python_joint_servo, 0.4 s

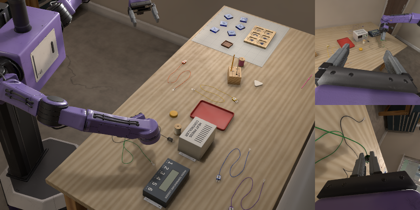R joints 98 23 58 50 22 -110 1, 563 -108 102, -46 66 -60, -51 36 78, 15. L joints 125 104 74 119 -24 -62 147, 467 316 310, 56 -78 -29, -82 -57 -3, 94. Torso joints 676. Base. Camera 928 -1169 1275, -18 70 -69, 96 29 4
right.servo_j([1.706, 0.398, 1.005, 0.868, 0.383, -1.922, 0.026])
right.gripper.move(0.015)
left.servo_j([2.185, 1.818, 1.285, 2.068, -0.411, -1.078, 2.569])
left.gripper.move(0.094)
torso.move(0.676)
base.move(0.000, 0.000, 0.000)

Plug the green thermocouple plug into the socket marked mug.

right.servo_j([1.659, 0.504, 1.036, 0.959, 0.435, -1.631, -0.019])
right.gripper.move(0.000)
base.move(0.000, 0.000, 0.001)
